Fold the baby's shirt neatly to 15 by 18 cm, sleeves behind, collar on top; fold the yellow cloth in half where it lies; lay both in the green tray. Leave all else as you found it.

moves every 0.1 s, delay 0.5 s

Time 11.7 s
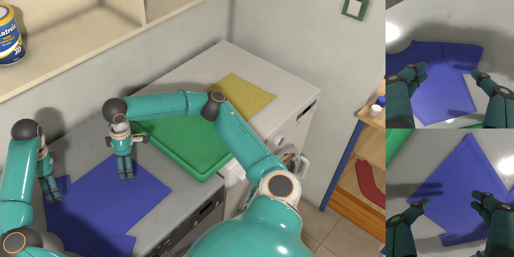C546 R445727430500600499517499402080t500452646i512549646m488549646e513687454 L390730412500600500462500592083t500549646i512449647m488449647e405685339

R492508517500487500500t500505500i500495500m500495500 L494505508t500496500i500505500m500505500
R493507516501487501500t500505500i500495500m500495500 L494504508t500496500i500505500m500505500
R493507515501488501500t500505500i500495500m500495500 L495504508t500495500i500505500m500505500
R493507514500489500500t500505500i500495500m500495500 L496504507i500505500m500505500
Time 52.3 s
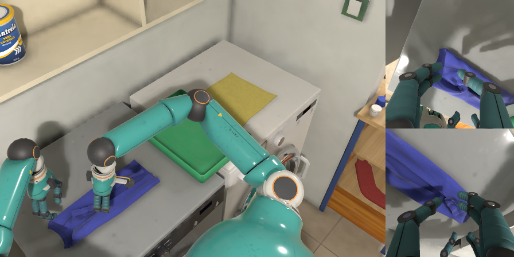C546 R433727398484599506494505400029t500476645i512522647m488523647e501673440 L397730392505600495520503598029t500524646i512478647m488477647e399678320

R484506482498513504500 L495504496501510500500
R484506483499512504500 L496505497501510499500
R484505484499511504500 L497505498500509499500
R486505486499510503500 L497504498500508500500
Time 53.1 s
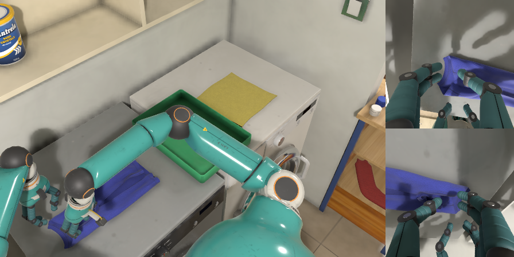C546 R417731379475596511451497413029t500476645i512522647m488523647e488673423 L392733388505600496553501585029t500524646i512478647m488477647e398681316

R492504492500506502500 L499503499500504500500
R496502495 L499502499500503500500
hold
hold
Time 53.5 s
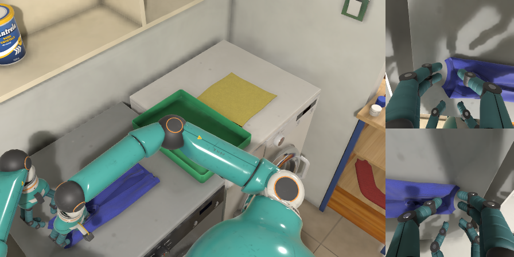C546 R412733374473595512440493420029t500476645i512522647m488523647e484675415 L391735387504600497562500579029t500524646i512478647m488477647e397682315

hold
R500501500i500501500
R500503500e500498499 L500502500
R500505500t500499500i500501500m500501500 L500504501
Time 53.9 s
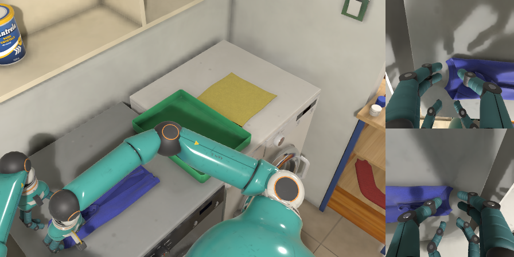C546 R408735371471595514434491425029t500476645i512522647m488523647e482676411 L390736387504600496567500574029t500524646i512478647m488477647e397683314

R501505500 L500506501500500501500
R501506500499500499500 L500506501
R501505501t500499500i500501500m500501500 L500505500
R501505500 L500505500
R501505500 L500505500500500501500
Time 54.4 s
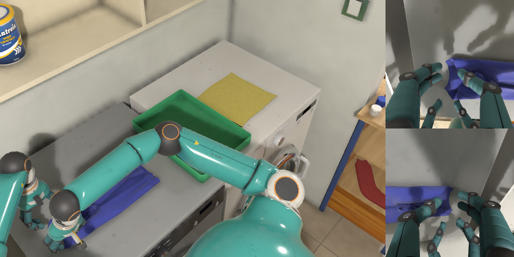C546 R408735371471595514434491425030t500476645i512523647m488523647e482675411 L390736387504600496567500574029t500524646i512478647m488477647e397683314

R501506500 L501505501
R500506500i500501500 L501505501
R500505500 L500506501
R501505500500500499500 L500506500501500501500
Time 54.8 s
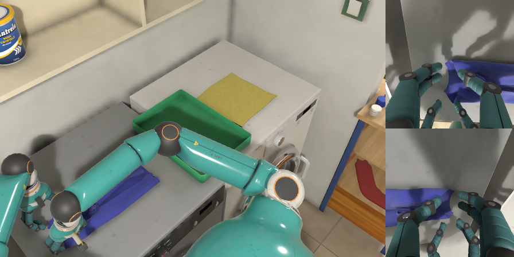C546 R409737371472595513434491425031t500475645i512523647m488524647e482677411 L391738387503600496567501574029t500524646i512478647m488477647e397683315

R501506501t500499500m500501500 L500505500
R501506500 L500505501
R500504500 L500505501
R500502500
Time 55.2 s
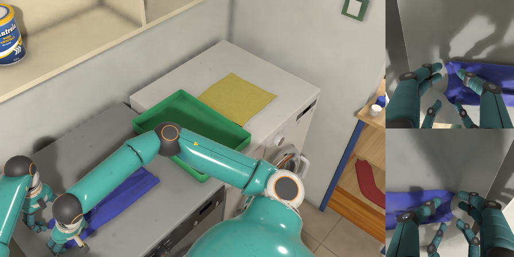C546 R409740371472595513434491425033t500475645i512524647m488524647e481678412 L391741387502600496567501574029t500524646i512478647m488477647e397684315

hold
hold
hold
hold
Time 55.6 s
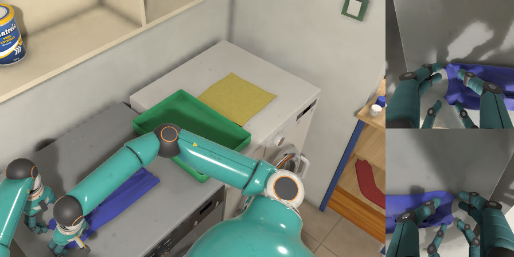C546 R409742371473595513434492425034t500474645i512525647m488525647e481679412 L391743387501600497567501574029t500524646i512478647m488477647e396685314

R500501500 L500501500
R499502500 L500502500
R499503501 L500503500
R499504501 L500503500
R499504500 L500504500
R499504500 L500504500
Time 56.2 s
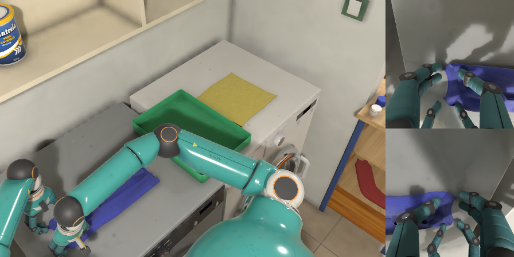C546 R409743371473595513434492425034t500474645i512525647m488525647e481679412 L391744388502600497567501574029t500524646i512478647m488477647e396686314

L500504500
R499504500499500500500
hold
Rt500499501
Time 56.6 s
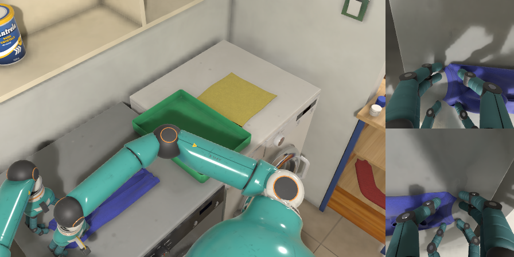C546 R409744371473595514434492425034t500474645i512525647m488525647e481680412 L391745387502600497567501574029t500524646i512478647m488477647e396686314

L499504499t500502501
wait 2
R500504501t500501500i500498499m500498499 Lt500500501i500502499m500501499
R500504501500500499500t500505499i500495499m500495499 L500504500t500495499i500505499m500505499
R500504501500500497500t500504500i500496500m500496500 L501504501499500501500t500496500i500504500m500504500
R501503501501500497500t500503499i500497499m500497499 L501504501t500496499i500503500m500503500
R501503502501500498500t500499501i500499500m500499500 L501503501t500501501i500501501m500500501
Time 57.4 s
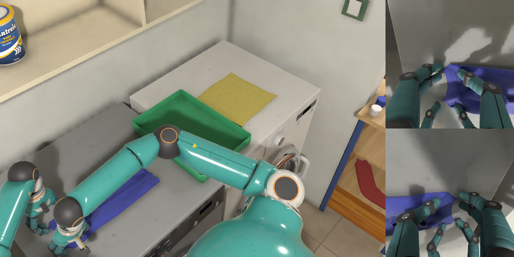C546 R409744371473595514434492425034t500474645i512525647m488525647e481680412 L391746388502600498567500574028t500523645i512478647m488477647e396686314

R501502502t500500501i500499500m500499500 L501503501t500500501i500501500m500501500
R502502502t500504499i500496499m500496499 L501503501t500494498i500506498m500506498
R502502502t500509497i500491498m500491498 L502503502t500488496i500511496m500511496
R501502502 L502504502t500486495i500512496m500512496
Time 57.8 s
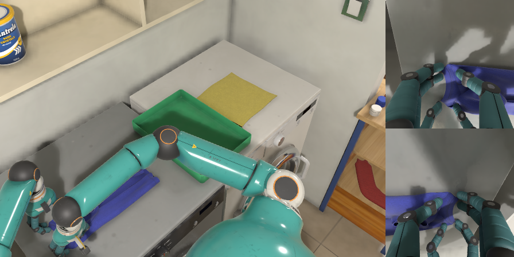C546 R409744372475596514434494425026t500478645i512521646m488521646e480680411 L391746388501600498567501574021t500520645i512481646m488481646e396686314

R501501502t500511496i500490497m500490497 L502503502t500489496i500509497m500509497
R502501503t500509498i500492498 L502502502500500500500t500492498i500508498m500507499
R502502503t500506499m500495499 L502502503i500507498m500505499
R502503503t500504500i500495499m500496500 L502502503t500496499i500506498m500505499
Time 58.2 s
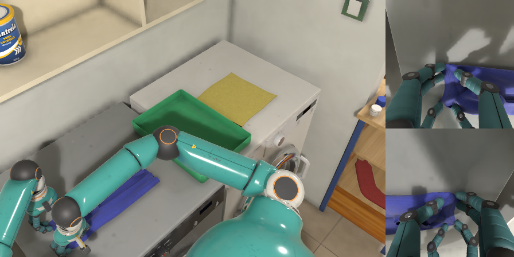C546 R410744372477596515434496425019t500482644i512518646m488519646e480680411 L392746389501600498567501574014t500516643i512485646m488484645e396686315

R502503503t500504499i500495499m500496500 L502502503t500496499i500506499m500506499
R502504504t500506498i500493498m500495499 L502502502t500496499
R502504504i500492498m500495499 L501503501t500496499i500506498m500506498
R502504504t500506498 Lt500495499i500506498
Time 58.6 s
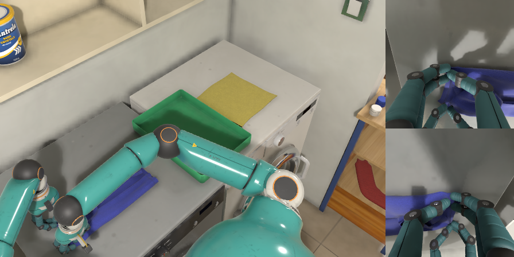C546 R411745373477596515434495425000t500492640i512509643m488509643e481680413 L393747390501600497567501574000t500504640i512494643m488493643e396687316

Ri500491498m500496499 Lt500495498m500507498
Rt500507497m500496498 Lt500495498i500506498
R500505501m500495498 Lt500494498
Ri500490497 Li500506497m500507497
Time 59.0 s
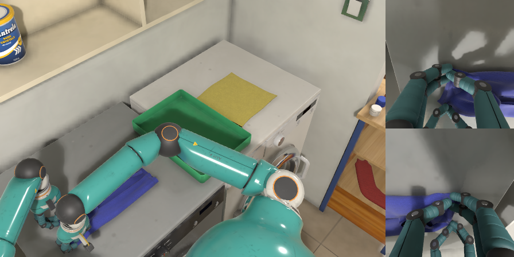C546 R411745374476596515434495425000t500495641i512508643m488505643e481680414 L394747391501600498567501574000t500502640i512497643m488495643e397687317

Rt500508497 Li500507497m500508497
Lt500494497
hold
Rm500495498
R500505502t500508496
R501503502 L500502501
R501501502i500489497 L501499502
R502499502 L501497502t500493497
R502496502t500509496i500489496m500495498 L501495502i500507497m500508497
R502494501t500508496i500490496 L501493502
R502493501t500504499i500494498m500499500 L501493502499500500500i500508496
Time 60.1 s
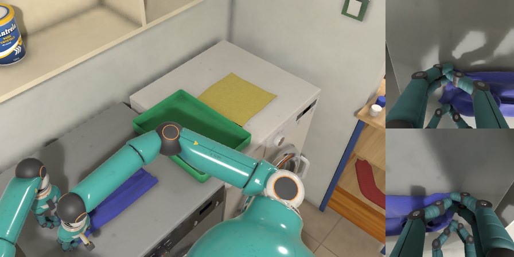C546 R412745375476596514434495425000t500495642i512508644m488503643e482680415 L394747391501600498567501574000t500501641i512498644m488496644e397687317

R501494501t500501500i500496499m500501501 L501493502t500493497m500507497
R501494501 L501494502
R502495501i500495498 L501495502i500509496
R502496501t500502499 L500496501t500493496m500508496
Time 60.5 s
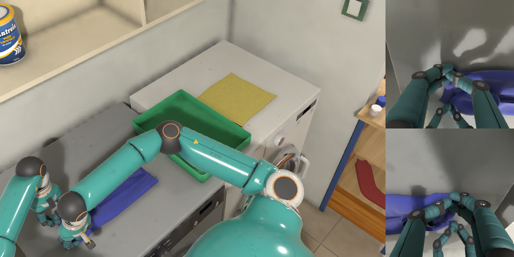C546 R413744376477596515434495425000t500495642i512507645m488503643e482680416 L394746391501600497567501574000t500500641i512498644m488498644e397686318

Rm500499499 L500498501
Lt500492496
hold
Rm500499500
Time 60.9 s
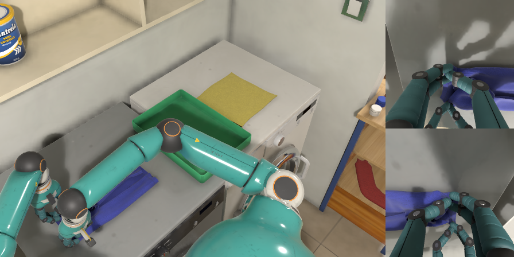C546 R413741376476596515434495425000t500495643i512507646m488504645e483678416 L395742392501600496567502574000t500500641i512498644m488498644e397685319

hold
hold
hold
hold
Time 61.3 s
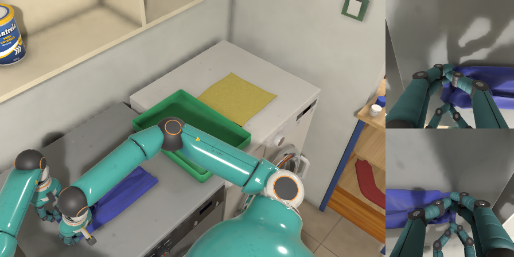C546 R414740376477596515434495425000t500494643i512507646m488504645e483678417 L395741393501600496567502574000t500499641i512498645m488498644e398685320

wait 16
L499499499500500499500
L499499498t500495498i500507497m500506498
L499499498t500504501i500498499m500498500
L499499498t500510503i500493501m500493502
L499498498t500517504i500487502m500487502
L499498498t500511504i500492502m500492502
L499498498t500513502i500488501m500488501
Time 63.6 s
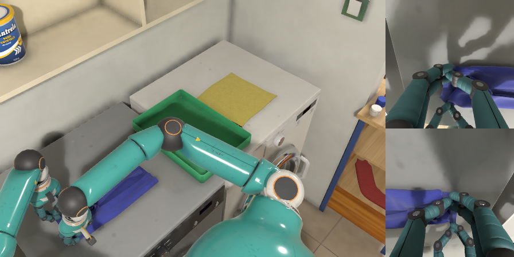C546 R414740376477596515434495425000t500494643i512507646m488504645e483678417 L394741393502600497567501574000t500499641i512498645m488498644e398685320

L499498497t500505500i500496500m500496500
L499498497t500509500i500491500m500491500
L499498498501500499500t500503500i500496500m500497500
L499498498t500508500i500492500m500492500
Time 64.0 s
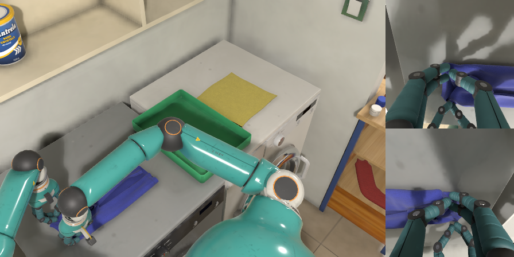C546 R414740376477596515434495425000t500494643i512507646m488504645e483678417 L394741392502600496567501574000t500507643i512493646m488493646e397685319

L498499497t500504500i500496500m500496500
L499498497t500507500i500493500m500492500
L499498498t500503500i500496500m500496500
L499498499t500506500i500494500m500494500
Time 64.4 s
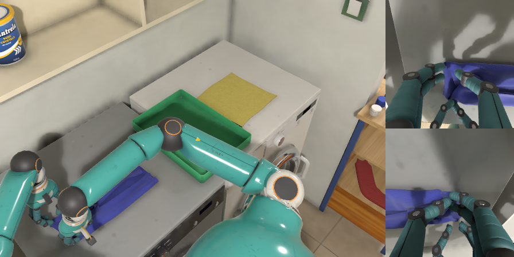C546 R414740376477596515434495425000t500494643i512507646m488504645e483678417 L394740390502600497567501574021t500520645i512482647m488482647e397684318

L499499499
hold
hold
hold
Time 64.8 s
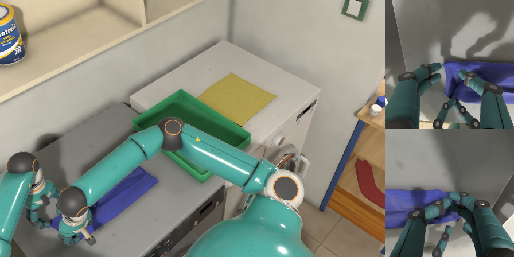C546 R414740376477596515434495425000t500494643i512507646m488504645e483678417 L393739389503600497567500574034t500526645i512475647m488475647e397684316

hold
L500502499
L501504499
L501505500501500500500
L501505500501500501500
L501505499
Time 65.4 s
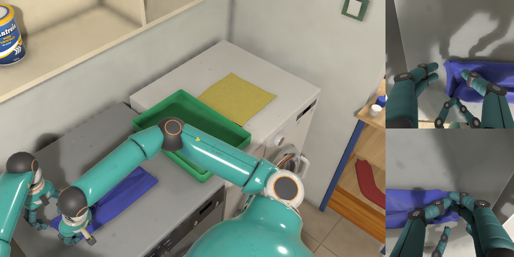C546 R414740376477596515434495425000t500494643i512507646m488504645e483678417 L393738389503600497567500574043t500531645i512470647m488470647e397684316

L502506499
L502506499501500500500
L501505499501500501500
L501505500501500501500
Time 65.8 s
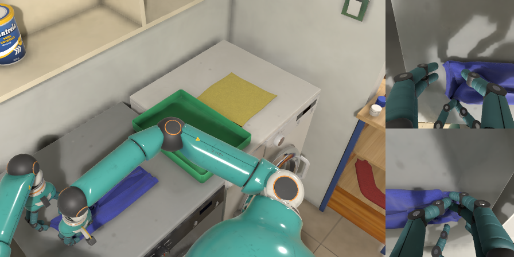C546 R414740376477596515434495425000t500494643i512507646m488504645e483678417 L393740389502600498567500574043t500531645i512470647m488470647e397685315

L502505500
L501504500
L500503500
hold
